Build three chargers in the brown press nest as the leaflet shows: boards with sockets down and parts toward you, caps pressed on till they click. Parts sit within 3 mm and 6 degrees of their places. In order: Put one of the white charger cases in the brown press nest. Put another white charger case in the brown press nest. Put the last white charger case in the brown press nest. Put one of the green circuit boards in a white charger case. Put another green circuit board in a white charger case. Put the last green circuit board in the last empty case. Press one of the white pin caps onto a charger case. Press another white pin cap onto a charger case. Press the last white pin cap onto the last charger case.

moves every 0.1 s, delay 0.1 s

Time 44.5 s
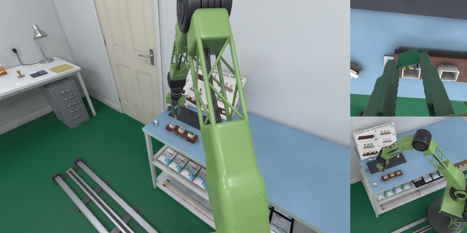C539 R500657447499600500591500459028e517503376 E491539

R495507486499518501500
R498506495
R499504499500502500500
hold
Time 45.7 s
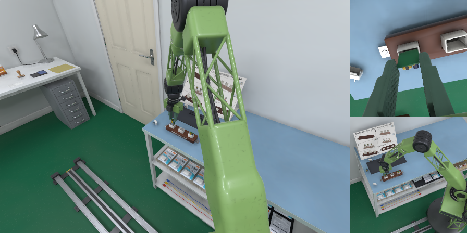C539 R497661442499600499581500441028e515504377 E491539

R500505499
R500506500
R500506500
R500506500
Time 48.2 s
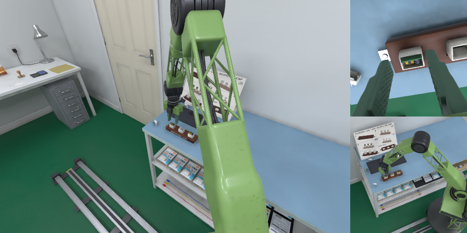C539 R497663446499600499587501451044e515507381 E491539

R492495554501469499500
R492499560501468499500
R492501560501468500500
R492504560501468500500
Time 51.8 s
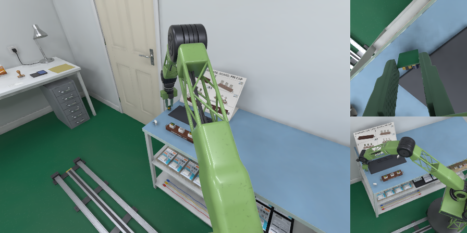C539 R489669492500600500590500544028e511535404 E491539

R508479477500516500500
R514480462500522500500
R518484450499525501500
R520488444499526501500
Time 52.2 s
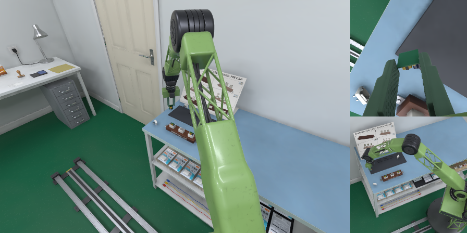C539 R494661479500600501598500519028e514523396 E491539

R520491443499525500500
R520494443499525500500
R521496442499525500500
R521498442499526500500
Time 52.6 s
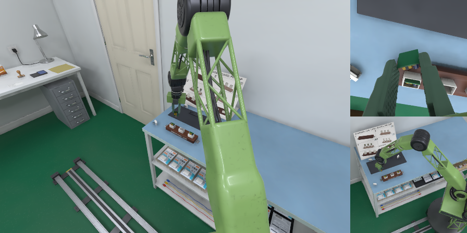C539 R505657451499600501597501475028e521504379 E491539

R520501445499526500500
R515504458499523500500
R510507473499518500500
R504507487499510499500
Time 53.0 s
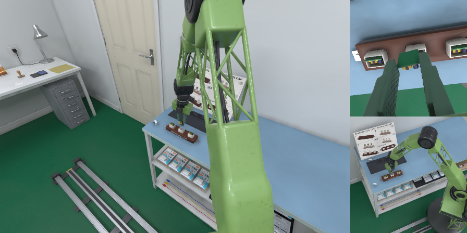C539 R511658434499600501584501446028e524498372 E491539

R501505496
R500502500500501500500
R500501500
hold
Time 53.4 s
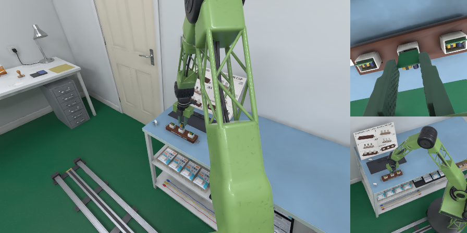C539 R512660431500600500581500441028e524498372 E491539

hold
hold
R499501500
R498503500
R498505500
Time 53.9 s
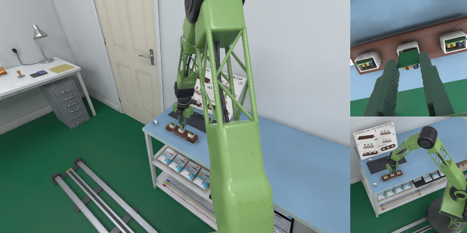C539 R512660431500600500581501441028e524498372 E491539

R499505500
R500505500
R501505500
R500506500
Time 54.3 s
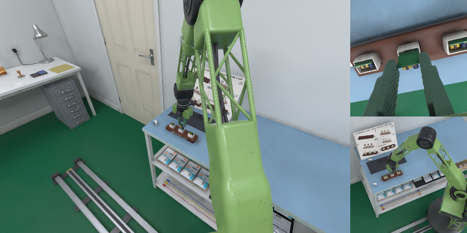C539 R511662431500600500581500441028e523499373 E491539

R500506500
R500505500
R500505500
R500505500
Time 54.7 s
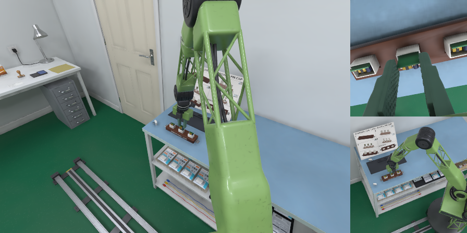C539 R511665431500600500581500441028e523501375 E491539

R500506500
R500506500
R500506500
R500505500
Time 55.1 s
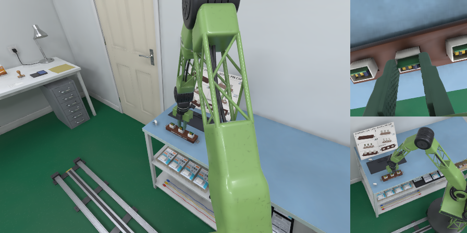C539 R511667431500600500581500441028e522502377 E491539

R500504500
hold
hold
R500500500500500500510
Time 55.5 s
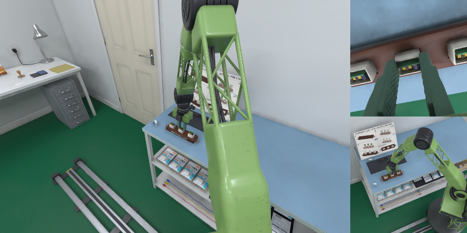C539 R511669431500600500581500441028e522503378 E491539

R500500500500500500505
hold
hold
hold
hold
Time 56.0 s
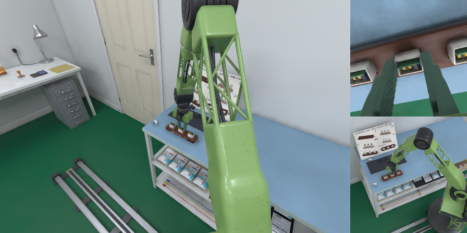C539 R511669431500600500581500441033e522503378 E491539

R500493500500500500512
R498486501
R491485504502504498500
R482490508504509496500
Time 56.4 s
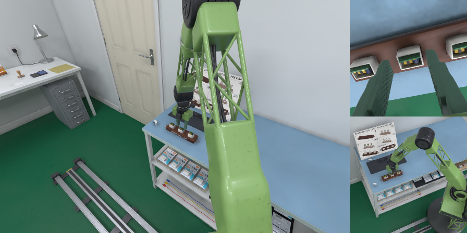C539 R510665432500600501580501440045e522502376 E491539

R471494513505512495500
R463496516506513495500
R457499519506513494500
R455501519505513494500
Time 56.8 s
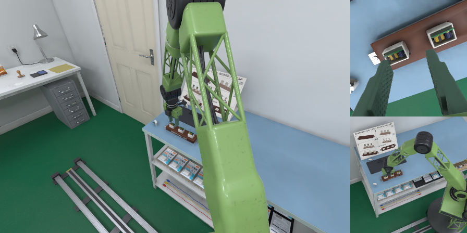C539 R494662439510599509566500425045e508503373 E491539

R455503520505513494500
R455504520505513493500
R455507519505514493500
R457510520505514493500
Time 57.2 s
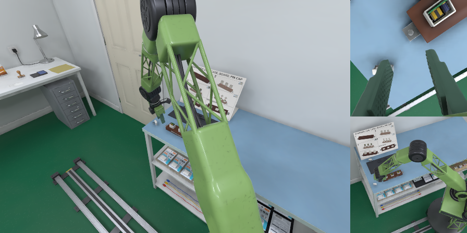C539 R477664446520597512552500415045e496509375 E491539

R468511516504512493500
R481513510503510494500
R492510505502506497500
R498506502
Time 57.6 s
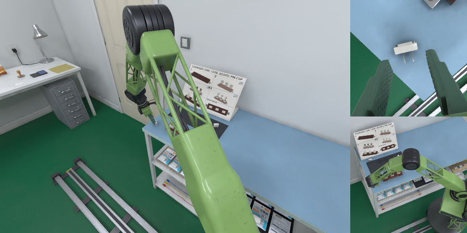C539 R465669452531594512536500407045e482519379 E491539

hold
hold
hold
R502506501
R504512502
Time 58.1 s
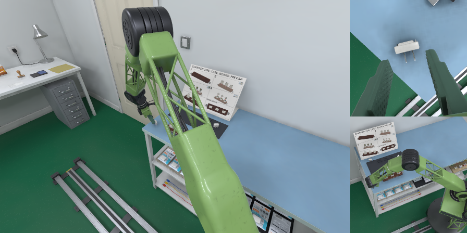C539 R465670452532594513536500407045e480521381 E491539

R505515502
R505514502
R504511502
R503507501
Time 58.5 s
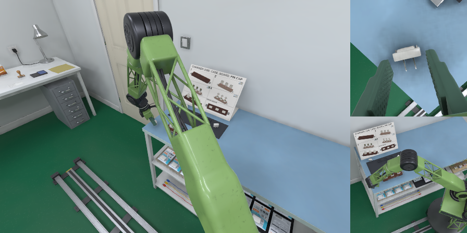C539 R467676453532594512536500407045e480525384 E491539

R502504500
hold
hold
R500500500500500500477
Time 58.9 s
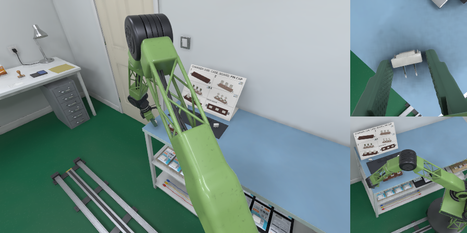C539 R467678453532594512536500407045e480525384 E491539

R500500500
hold
hold
hold
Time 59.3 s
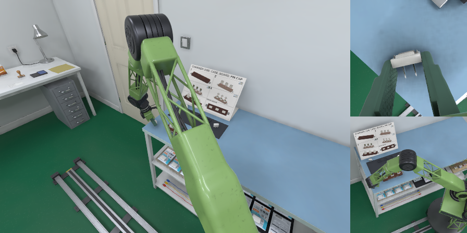C539 R467678453532594512536500407033e480525385 E491539

hold
R500493500
R500485500499499501500
R503481497497497507500
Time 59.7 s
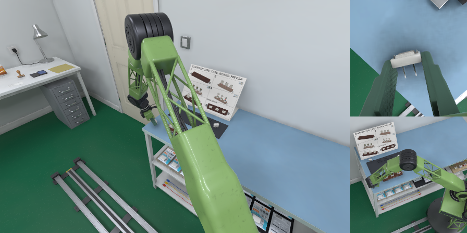C539 R467676453531594512536500407032e481525384 E491539

R507482495495495513500
R511483493493494516500
R513487491492494516500
R515489490491494516500
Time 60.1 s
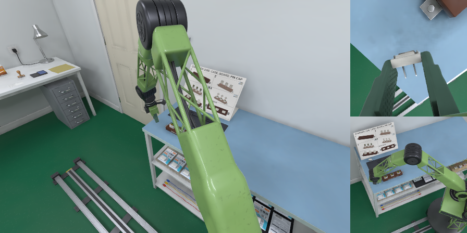C539 R472668450510599505544500410032e494514381 E491539

R516490489491494516500
R517491489491493516500
R518492488490493517500
R521492486489493518500
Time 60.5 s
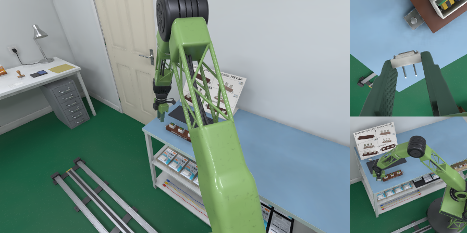C539 R478664446490599493552499415032e505511382 E491539

R523493485487492519500
R525493483485491520500
R530493480481490523500
R535492477478488527500
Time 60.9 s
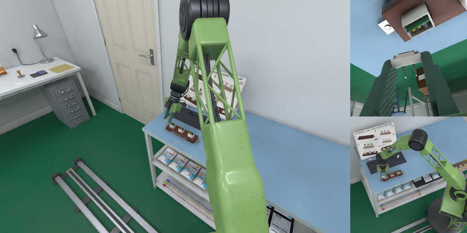C539 R488661439465589471563499422032e521512387 E491539

R536495477476487527500
R534497478474487525500
R530499481475488522500
R521503487479491518500
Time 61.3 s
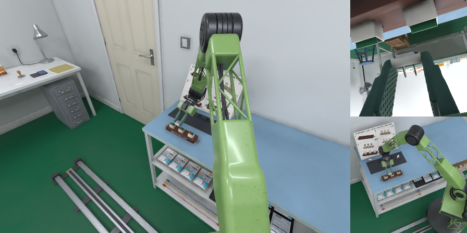C539 R505659428445551433577500437032e541531405 E491539

R511504492484493512500
R505505497
R501504499
R500501499
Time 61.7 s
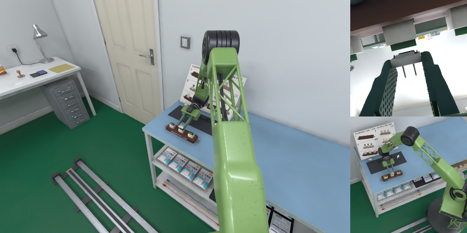C539 R508660427445535424581500441032e543541412 E491539

hold
hold
hold
R500501500
R500502501500499501500
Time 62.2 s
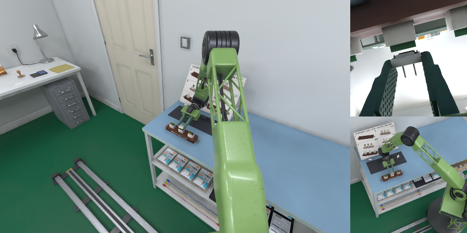C539 R508660427445535424581500441032e543541412 E491539

R500504501
R500505500
R500506500
R500506500
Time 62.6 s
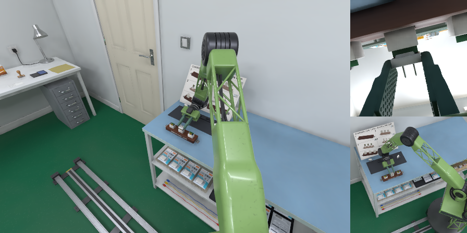C539 R508662427445534424582501442032e543543413 E491539

R500506500
R500505500
R500506500
R500509500
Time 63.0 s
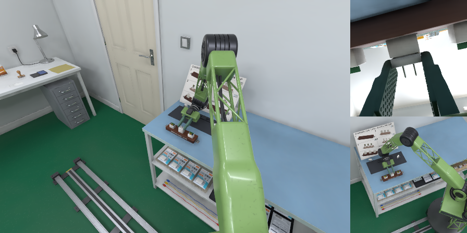C539 R508664427445534423582501442032e543544414 E491539

R500510500
R500511500
hold
hold
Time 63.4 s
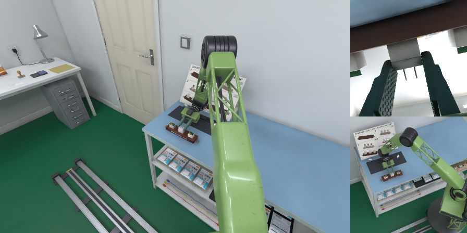C539 R508665427445533423581501442033e543546415 E491539

R499506500501500499500
hold
R499502500
R499496500501500499511
R499494500
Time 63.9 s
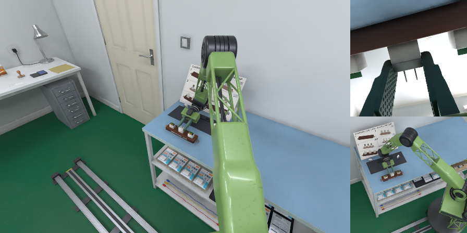C539 R508665427445533423581500442033e543546415 E491539

hold
hold
hold
hold
R503485504
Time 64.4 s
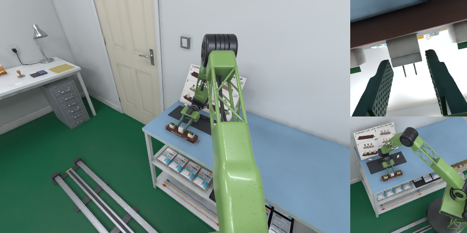C539 R508664427445534423581500442044e543544414 E491539

R506472510502501499500
R506477517508502493500
R504491525514504486497
R503498538520505480500
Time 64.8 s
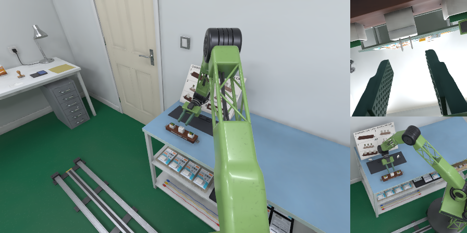C539 R510656431446540426581500441044e544537410 E491539

R505501552523506476500
R505504558523507475500
R505506559521506475500
R505506558520506475500
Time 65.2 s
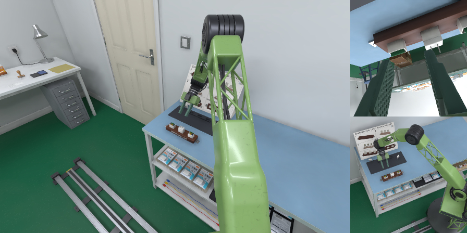C539 R512656452460576449574494433041e540527402 E491539

R505509559519506474500
R506510558518506473500
R506513557517506472500
R507514554516505472500
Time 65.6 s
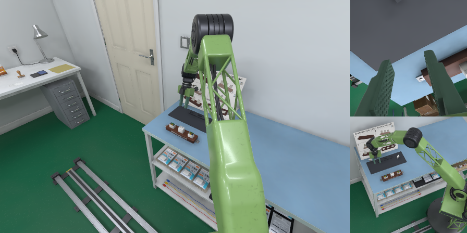C539 R514660480495597478562486423041e527530403 E491539

R507516551515505471500
R506517539513505474500
R505517524511504479500
R505512512507502487500
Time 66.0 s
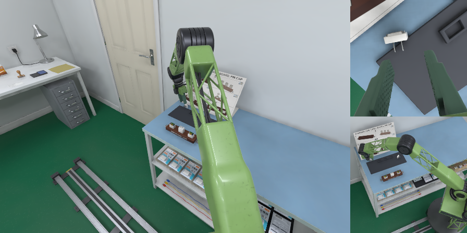C539 R517665498528596495551480416041e517539408 E491539

R502508504
R502504500
R501502499500500499500
hold
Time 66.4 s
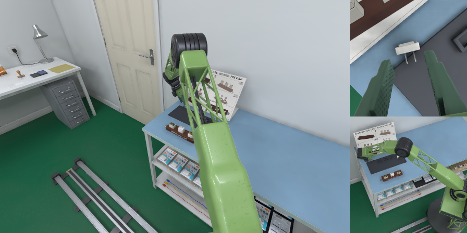C539 R518669501539592500547480414041e513543410 E491539

hold
R502505500
R505510500
R506514500
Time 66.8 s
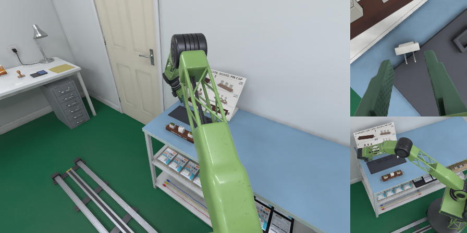C539 R518670501539592500547480414041e513544410 E491539

R506513500
R504510500
R503506500
hold
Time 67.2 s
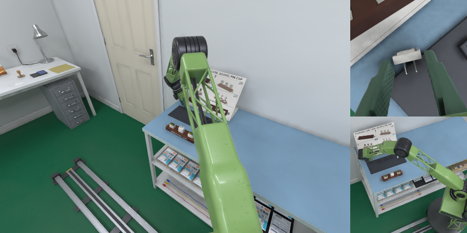C539 R521675501539592500547480414041e514546412 E491539

R501502500
R500501499500499501481
hold
R500499500500500500500
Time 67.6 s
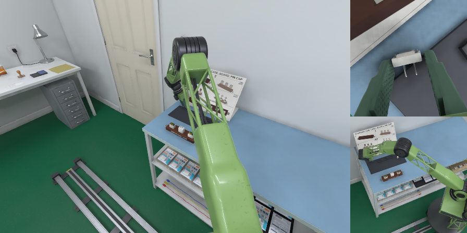C539 R521676501539592500547480414036e515546412 E491539

hold
hold
hold
R500490500
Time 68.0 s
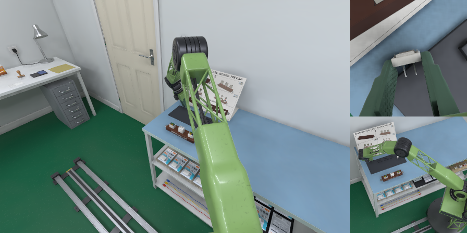C539 R521676501539592500547480414032e515546412 E491539

R499481499500500501500
R496477491496498509500
R492480482492496518500
R488482469489496524500
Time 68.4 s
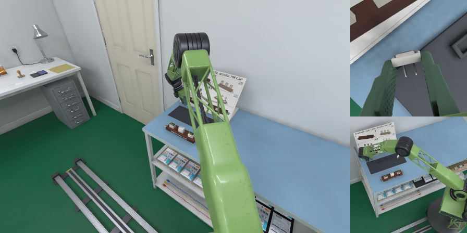C539 R520669500534594498549480415032e517541409 E491539

R482484459486495527500
R479487454484494529500
R477489451483495529500
R477491449482495528500
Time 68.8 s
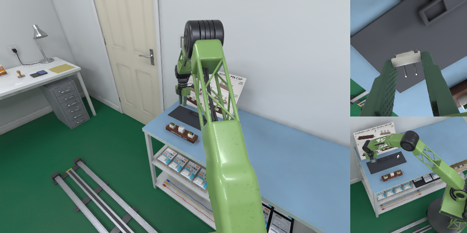C539 R513663483498598481562486423032e526531404 E491539

R477493448481494527500
R478494448480494526500
R478495447479494526500
R478498448477494527500
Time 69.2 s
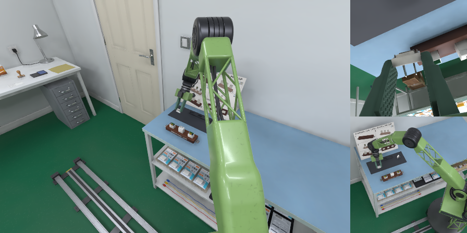C539 R502658458462579451574494433032e534531405 E491539

R479500450474494527500
R485502462477494522500
R491504477483495516500
R496504489489497509500
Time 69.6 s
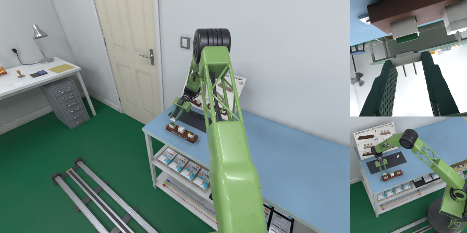C539 R495659440447546429580499440032e534541411 E491539

R498505497495499504500
hold
hold
hold
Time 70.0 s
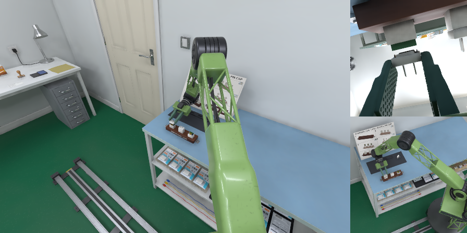C539 R494660438445534424581500442032e534547415 E491539

R500501500
R501502500
R501503501500501500500
R501504501
R500506500
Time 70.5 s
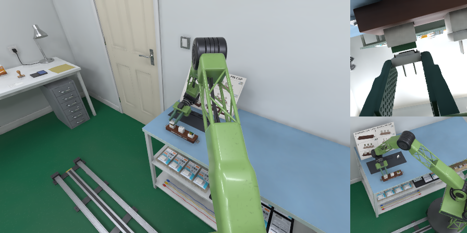C539 R494661438445534424581500441032e534548416 E491539

R499506500
R500506500
R500505500
R500505500
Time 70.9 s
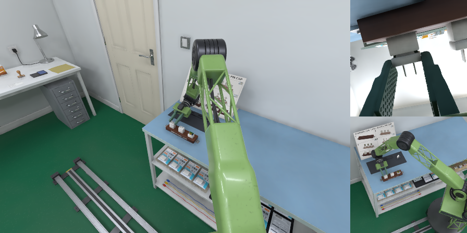C539 R494663438445534424581500441032e534550417 E491539

R500507500
R500510500501500499500
R500511500
hold
